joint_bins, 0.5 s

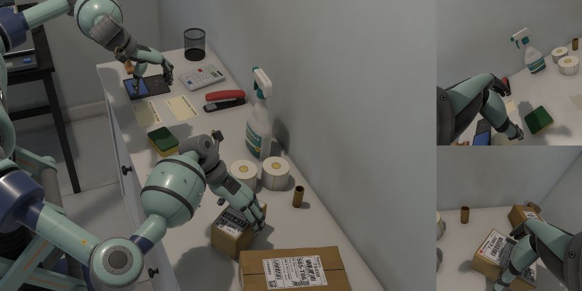R joints 60 51 -60 105 35 -100 99, 592 -331 88, 10 7 -99, 56 -83 0, 96, tips 15 -12 123, 21 106 124, 4 106 125, -13 107 122. L joints 93 31 -79 122 60 -104 93, 495 74 220, 0 0 -100, -99 -17 0, 84, tips 15 3 124, 21 -96 125, 4 -96 126, -12 -97 121. Torso joints 355. Camera 245 -1014 1012, 28 68 -68, 93 -37 2

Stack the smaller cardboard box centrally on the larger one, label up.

125 128 126 127 126 132 130 255 128 128 128 128 128 128 128 128 128 128 128 128 128 128 128 128 128 128 128 224 128 128 128 128 128 128 128 128 128 128 128 128 128
